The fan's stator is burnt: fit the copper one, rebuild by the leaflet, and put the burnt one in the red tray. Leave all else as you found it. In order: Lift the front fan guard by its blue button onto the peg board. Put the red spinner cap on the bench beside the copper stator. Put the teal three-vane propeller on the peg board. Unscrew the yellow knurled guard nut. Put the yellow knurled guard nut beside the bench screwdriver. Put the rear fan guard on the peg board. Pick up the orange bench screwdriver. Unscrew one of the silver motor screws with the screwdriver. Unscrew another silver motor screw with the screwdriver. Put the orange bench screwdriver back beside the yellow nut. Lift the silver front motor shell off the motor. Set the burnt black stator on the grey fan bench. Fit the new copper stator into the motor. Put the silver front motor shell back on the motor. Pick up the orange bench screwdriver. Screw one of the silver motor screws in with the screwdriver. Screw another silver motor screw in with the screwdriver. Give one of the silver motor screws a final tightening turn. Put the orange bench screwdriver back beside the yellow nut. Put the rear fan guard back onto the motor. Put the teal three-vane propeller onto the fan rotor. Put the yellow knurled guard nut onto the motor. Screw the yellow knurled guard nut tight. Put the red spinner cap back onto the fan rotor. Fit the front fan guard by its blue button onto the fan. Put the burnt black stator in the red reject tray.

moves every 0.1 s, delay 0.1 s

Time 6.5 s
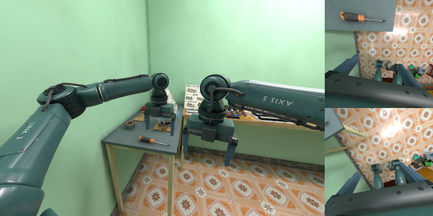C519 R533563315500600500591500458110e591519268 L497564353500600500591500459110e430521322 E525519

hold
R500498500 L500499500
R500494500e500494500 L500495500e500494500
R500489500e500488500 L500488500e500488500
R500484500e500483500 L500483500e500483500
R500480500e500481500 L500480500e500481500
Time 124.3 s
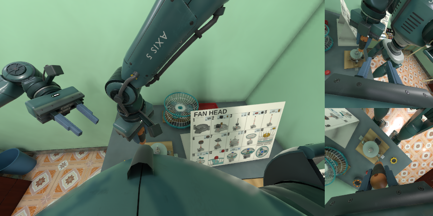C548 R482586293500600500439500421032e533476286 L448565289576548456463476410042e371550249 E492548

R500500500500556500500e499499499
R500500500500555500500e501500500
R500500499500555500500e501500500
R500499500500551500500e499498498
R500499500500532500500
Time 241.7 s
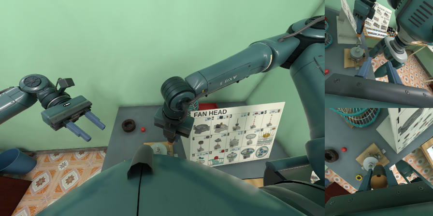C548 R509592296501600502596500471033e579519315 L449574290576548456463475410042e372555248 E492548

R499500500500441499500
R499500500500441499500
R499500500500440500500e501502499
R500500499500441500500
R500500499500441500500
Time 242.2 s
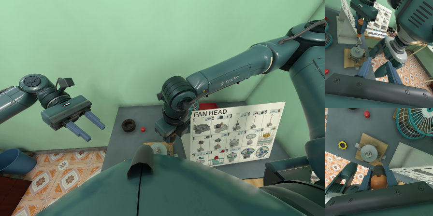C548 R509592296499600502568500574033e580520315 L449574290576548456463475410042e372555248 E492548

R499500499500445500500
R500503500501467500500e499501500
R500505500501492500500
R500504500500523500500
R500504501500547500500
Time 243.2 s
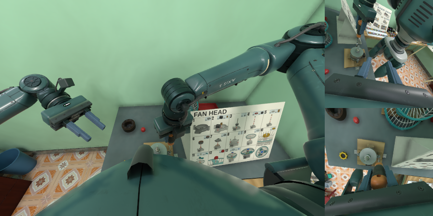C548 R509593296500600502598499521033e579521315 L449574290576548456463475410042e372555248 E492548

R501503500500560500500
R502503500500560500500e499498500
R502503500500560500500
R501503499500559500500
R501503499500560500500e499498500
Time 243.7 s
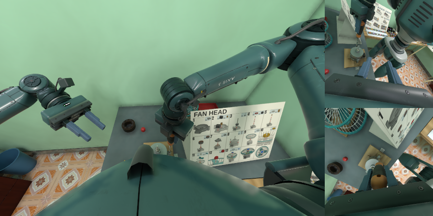C548 R509593296502600501570500428033e579520315 L449574290576548456463475410042e372555248 E492548

R501503499500560500500
R501503499500561500500
R501503499500559500500e500498500
R500503499500559500500
R500503499500559500500
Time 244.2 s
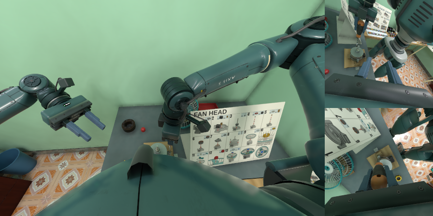C548 R509594295502600499456500410033e578519315 L449574290576548456463475410042e372555248 E492548

R500503500499561500500e501498499
R500503500499561501500
R500503500500560500500
R499503500500560500500e499497499
R500503500500555500500
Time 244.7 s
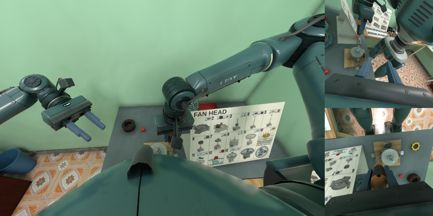C548 R509593295500600498400499490033e579518314 L449574290576548456463475410042e372555248 E492548

R500503500500535500500
R500503500500513500500
hold
hold
R501489500500497500500
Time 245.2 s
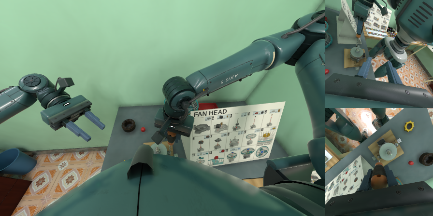C548 R509593295499600498405500532033e579516314 L449574290576548456463475410042e372555248 E492548

R501475500500490500500
R500471500501473500500
R500475500501456501500
R500478501501449501500e506496497
R500478501501448500500e503495498
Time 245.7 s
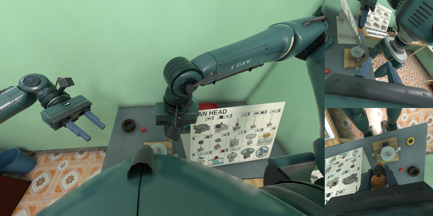C548 R509580295498600499404498473033e583512311 L449574290576548456463475410042e372555248 E492548

R499478500501447500500e502498499
R499478500501447501500e502499498
R497479500501448501500
R494479500501447500500
R489482499501447500500
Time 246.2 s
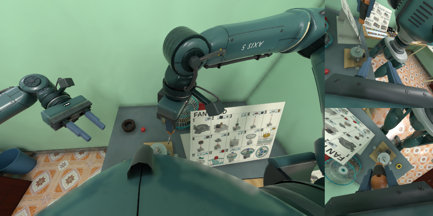C548 R508569295498600499461499408033e583511311 L449574290576548456463475410042e372555248 E492548

R485486499501448500500
R481491499501448500500
R479494498501448500500e476505508
R478498498501448500500e476505507
R478500499501447501500e477509507
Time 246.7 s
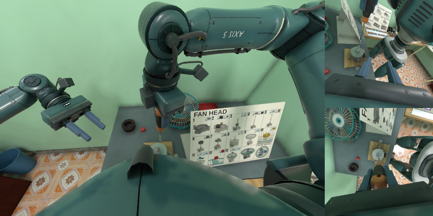C548 R497563294499600500565500424033e570514316 L449574290576548456463475410042e372555248 E492548

R478500499501447501500e476510506
R478501499502448500500
R479504498502448500500
R480508498501447500500
R483513499501447500500
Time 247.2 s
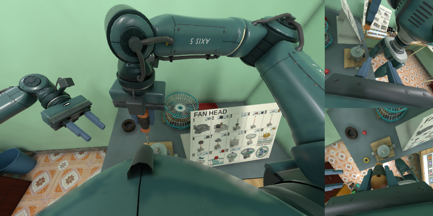C548 R487564293498600500600502504033e559519318 L449574290576548456463475410042e372555248 E492548

R487517499501447500500
R492519499502448500500
R496521499502447500500
R499522499501447500500
R500523500501451499500
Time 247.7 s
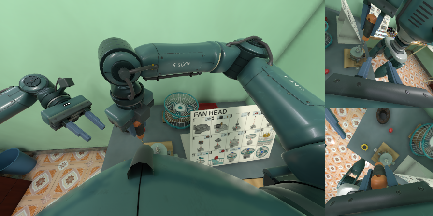C548 R481574293498600501550500587033e552529319 L449574290576548456463475410042e372555248 E492548

R501526500501467499500
R500526500501485500500
R500517500500495500500
hold
hold
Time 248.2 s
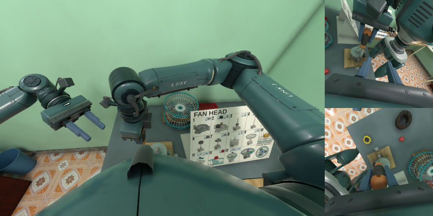C548 R481586293498600501510500599033e553537320 L449574290576548456463475410042e372555248 E492548

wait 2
R500501500
R499503500
R499504500501499500500
R499505500
R500505500
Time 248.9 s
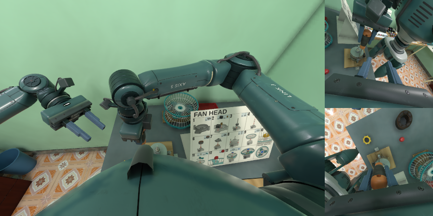C548 R481587293498600502509499600033e552538320 L449574290576548456463475410042e372555248 E492548

R500505500
R500505501
R500505500
R500504500
R500504500
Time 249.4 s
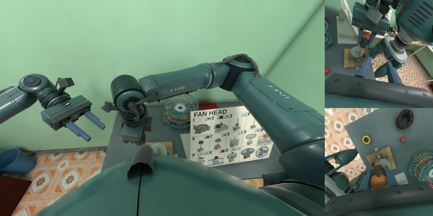C548 R481590293498600502509499600033e552539319 L449574290576548456463475410042e372555248 E492548

R500505500
R500505500
R500505500
R500505500
R500499500
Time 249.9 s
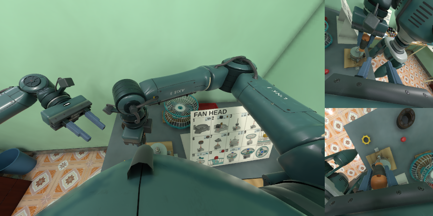C548 R481592293498600501509499600033e552540319 L449574290576548456463475410042e372555248 E492548

hold
hold
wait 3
R500502500
R500504500500504500500
R500503501500525500500
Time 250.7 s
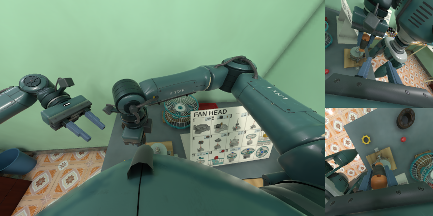C548 R481592293498600502510499599033e552541319 L449574290576548456463475410042e372555248 E492548

R500504501500547501500
R501504501500557501500
R501503501500559500500
R501503501499559500500
R501503500499559500500
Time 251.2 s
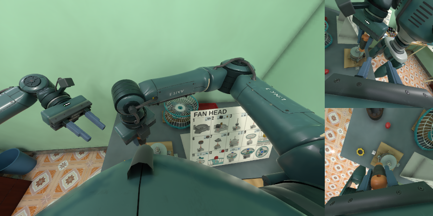C548 R481592293499600503579499562033e552542319 L449574290576548456463475410042e372555248 E492548

R501503500500560500500
R501503500500560500500
R501503500499559500500
R501503500499559501500
R501503499500560501500
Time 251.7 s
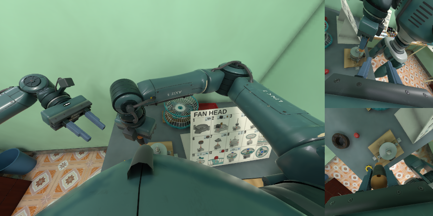C548 R481592294502600502590499456033e551544319 L449574290576548456463475410042e372555248 E492548

R501503499500559500500
R500503499499559500500
R500503499499559501500
R501503499500560501500
R500503499500560501500
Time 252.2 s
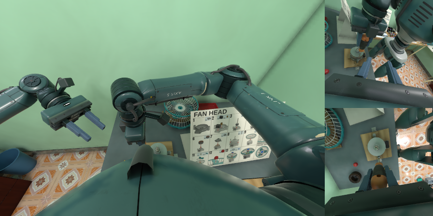C548 R482592293502600499499499400033e551547319 L449574290576548456463475410042e372555248 E492548

R500503499499560500500e501504499
R499503499499560500500e503496501
R500503499500559501500
R500503499500560501500
R499502500500559500500
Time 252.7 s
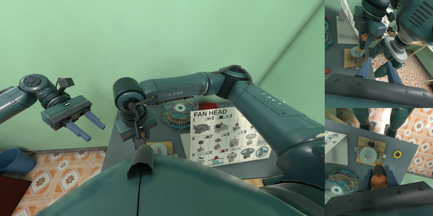C548 R482592293500600498409499458033e552547319 L449574290576548456463475410042e372555248 E492548

R499502500499556500500
R500502500500535500500
R500502500500512500500
hold
hold
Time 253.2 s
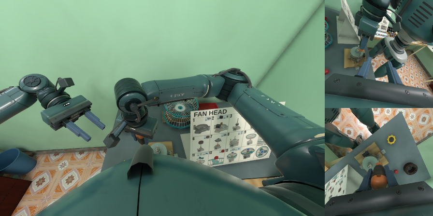C548 R481592293498600498405499531033e553549319 L449574290576548456463475410042e372555248 E492548

R500499500
R501496500
hold
R500498500500496500500
R500499500500475500500
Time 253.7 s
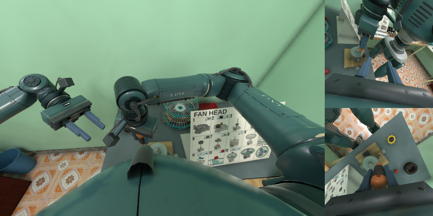C548 R482591293499600498405499531033e553548319 L449574290576548456463475410042e372555248 E492548

R500500500500453500500
R500500501500443500500
R500500501500442500500
R500500500500442500500
R500500500500441500500
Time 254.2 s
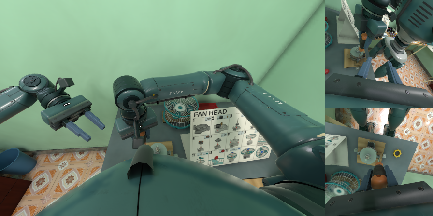C548 R482592293500600498418499443033e552546319 L449574290576548456463475410042e372555248 E492548

R500499501500441500500
R500500501500442500500
R500500500500442500500
R500500500500441500500
R500500500500441500500
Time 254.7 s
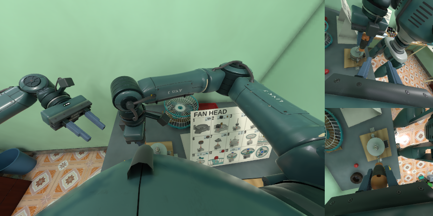C548 R482592293502600499527499404033e551543319 L449574290576548456463475410042e372555248 E492548

R500500501500441500500
R499500501500442500500
R499500500500442500500
R499500499500441500500
R499499500501441500500
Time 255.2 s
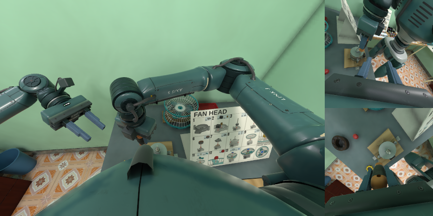C548 R481592293501600502599499483033e551541319 L449574290576548456463475410042e372555248 E492548

R499499500501442500500
R500500500500442499500
R500500500500441499500
R500500499500441500500
R500500499500441500500
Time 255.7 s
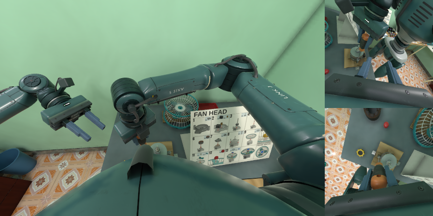C548 R481592293498600502559499581033e552539319 L449574290576548456463475410042e372555248 E492548

R500501499500445499500
R500503500500466499500
R499505500500492500500
R500504500500523500500
R500503500500547500500
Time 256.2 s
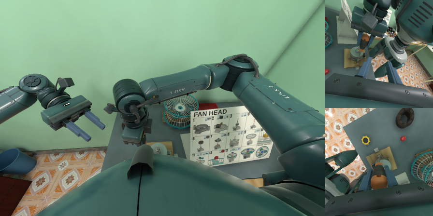C548 R481593293498600502525499597033e552539320 L449574290576548456463475410042e372555248 E492548

R500503500500558500500
R501503500500560500500
R501503501499560501500
R501503501499560501500e499509499
R501503500499560500500
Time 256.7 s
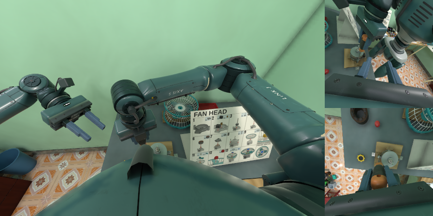C548 R481592293500600503598499521033e551541319 L449574290576548456463475410042e372555248 E492548

R501503500500560500500
R501503499500560500500
R501503499499559501500
R501503500499560501500
R501503499499560501500
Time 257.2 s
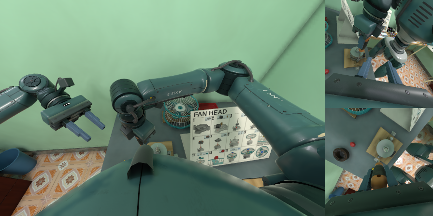C548 R482592293502600501570500429033e551543319 L449574290576548456463475410042e372555248 E492548

R500503499500560500500
R500503499500560500500
R501503499499560501500
R501503499499560501500
R500503499500561501500
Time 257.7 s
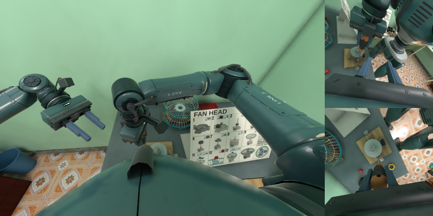C548 R482593293501600498455499411033e552547319 L449574290576548456463475410042e372555248 E492548

R499503499500560500500
R499503500500560500500
R500504500500560501500
R500504500500560501500
R500504500500556501500e504496501
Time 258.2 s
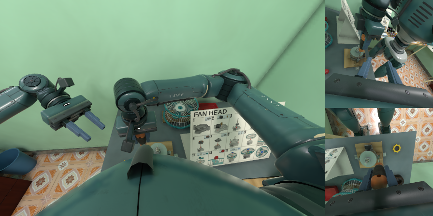C548 R482593293499600498400499501033e552550318 L449574290576548456463475410042e372555248 E492548

R500503500500535500500
R500503501500513500500
hold
hold
R500500500500501500500
R500496500
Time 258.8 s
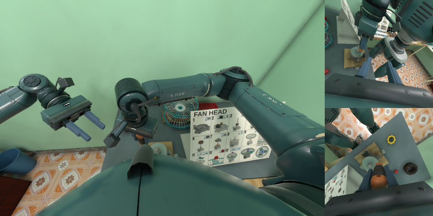C548 R482593293498600498405499531033e553548319 L449574290576548456463475410042e372555248 E492548

hold
R500497500500496500500
R500499500500475500500
R500500501500453500500
R500500500500443499500
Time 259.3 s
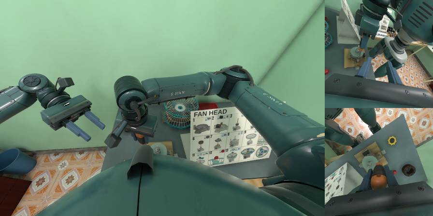C548 R482591293498600498400499506033e553546319 L449574290576548456463475410042e372555248 E492548

R500500500500441499500
R501500501500441500500
R501500501500442500500
R500500500500442500500
R499500500500442500500
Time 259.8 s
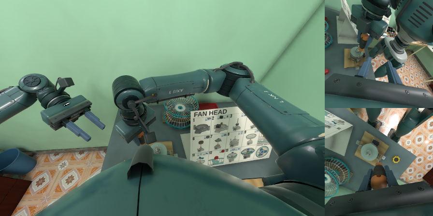C548 R482591293501600498442499419033e552544319 L449574290576548456463475410042e372555248 E492548

R500500501500442500500
R500500501500441500500
R500500500500440500500
R499500500500441500500
R499500500500442500500
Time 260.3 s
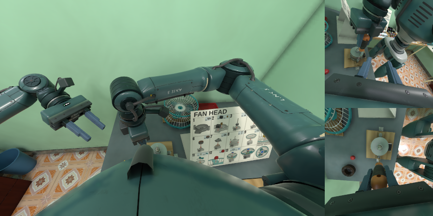C548 R482592293502600500548499412033e551542319 L449574290576548456463475410042e372555248 E492548

R499499500500442500500
R499499500500441500500
R500500500500441499500
R500500500501441499500
R499500500500442500500
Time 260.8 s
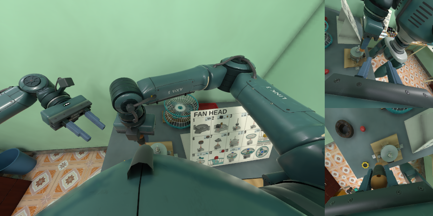C548 R481592293501600502599499516033e551539319 L449574290576548456463475410042e372555248 E492548

R499500500500441500500
R500500500500441500500
R500500499500441500500
R500500499500446500500
R500503499501466500500
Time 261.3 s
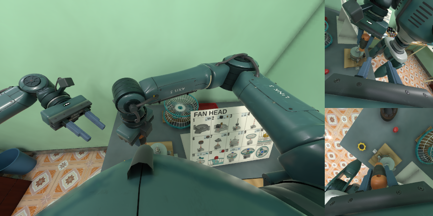C548 R481592293498600501539499592033e553539320 L449574290576548456463475410042e372555248 E492548

R500505500501492500500
R500504500500523500500
R500504501500547500500
R500504501499557500500
R500503501499560500500
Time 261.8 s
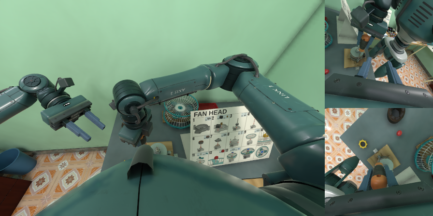C548 R481593293498600503554499584033e552539320 L449574290576548456463475410042e372555248 E492548

R501503500500560500500
R501503500500560500500
R501503500499560500500
R501503500499560501500
R501503499499560501500e500510499
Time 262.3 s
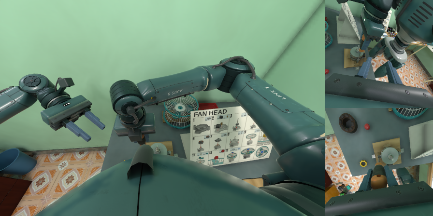C548 R481593294501600503599499488033e551541319 L449574290576548456463475410042e372555248 E492548

R501503499499560501500
R501503499499560500500
R501503499499560501500
R501503499499560501500
R500503499499560501500
